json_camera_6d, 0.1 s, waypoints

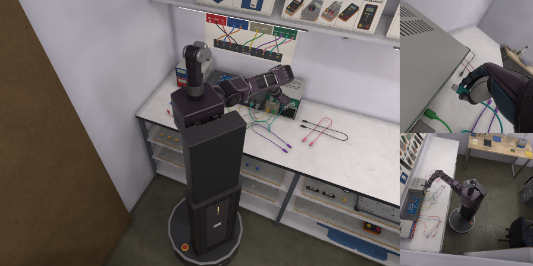R 509 -165 1695, 11 54 83, 91 29 -30, 9, tips 9 27 105, 20 48 106, 3 50 106, -11 41 102, -23 42 92. Base. Camera 2125, -3 -65 -76
{"arm": {"position": [0.509, -0.165, 1.695], "rotation": [0.406, -0.788, 0.462, 0.908, 0.290, -0.304], "gripper": 0.009, "thumb": [0.009, 0.027, 0.105], "index": [0.020, 0.048, 0.106], "middle": [0.003, 0.050, 0.106], "ring": [-0.011, 0.041, 0.102], "little": [-0.023, 0.042, 0.092]}, "base": [0.000, 0.000, 0.000]}

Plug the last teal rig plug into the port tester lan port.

{"arm": {"position": [0.508, -0.166, 1.694], "rotation": [0.419, -0.782, 0.461, 0.902, 0.299, -0.311], "gripper": 0.000, "thumb": [0.015, 0.054, 0.095], "index": [0.017, 0.032, 0.100], "middle": [0.004, 0.041, 0.102], "ring": [-0.010, 0.038, 0.101], "little": [-0.023, 0.042, 0.092]}, "base": [0.000, 0.000, 0.001]}
